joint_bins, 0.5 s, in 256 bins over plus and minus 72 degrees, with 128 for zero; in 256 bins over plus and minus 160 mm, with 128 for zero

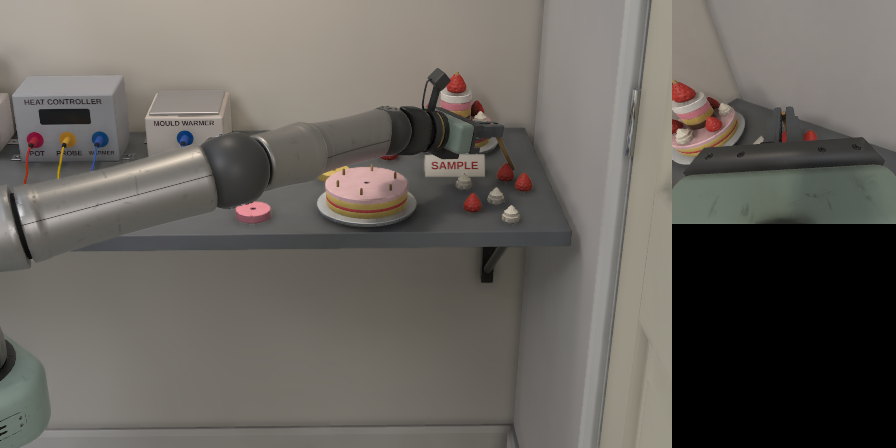R joints 27 82 65 46 26 -25 93, 960 -127 99, 96 -19 -20, -19 -98 0, 6. Torso joints 411. Camera -398 -1152 733, 63 65 -43, 72 -70 -1

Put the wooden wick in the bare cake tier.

131 122 124 137 146 125 118 13 128
